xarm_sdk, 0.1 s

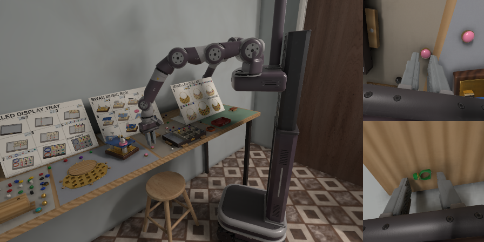R 522 -518 26, 26 -14 -96, 46 89 0, 46. L 524 388 36, -1 -1 -100, 46 89 -1, 18. Base. Camera -18 1133 497, 40 -84 -36, -91 -40 -7
right.set_servo_cartesian([521.7, -517.6, 26.0, 179.9, 17.2, 152.6])
right.set_gripper_position(417)
left.set_servo_cartesian([523.8, 387.6, 36.2, -179.3, 0.0, 152.3])
left.set_gripper_position(164)
base.move(0.0, 0.0, 0.0)

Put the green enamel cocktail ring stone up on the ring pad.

right.set_servo_cartesian([521.3, -517.9, 17.3, 179.9, 17.3, 152.6])
left.set_servo_cartesian([523.8, 387.7, 36.1, -179.2, 0.0, 152.3])
